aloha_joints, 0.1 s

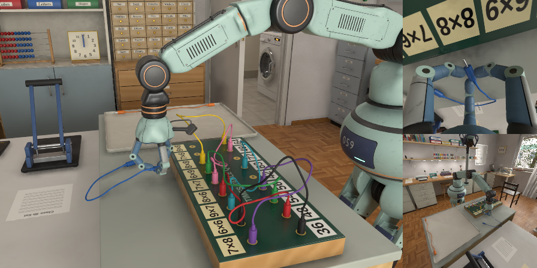R joints 0 66 47 0 61 -44, 676 1 30, 1 -1 -100, 71 70 0, 16, tips 0 -17 132, 14 8 132, -13 7 132. Torso joints 302. Base. Camera 768 777 436, -24 -90 -37, -96 26 0
[-0.004, 1.145, 0.820, -0.008, 1.061, -0.767, 0.11, 0.000, -0.017, 0.132, 0.014, 0.008, 0.132, -0.013, 0.007, 0.132, 0.302, 0.000, 0.000, 0.000]

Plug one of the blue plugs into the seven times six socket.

[-0.005, 1.124, 0.870, -0.008, 1.033, -0.766, 0.00, 0.000, -0.012, 0.130, 0.007, 0.003, 0.128, -0.008, 0.005, 0.129, 0.302, 0.000, 0.000, 0.000]
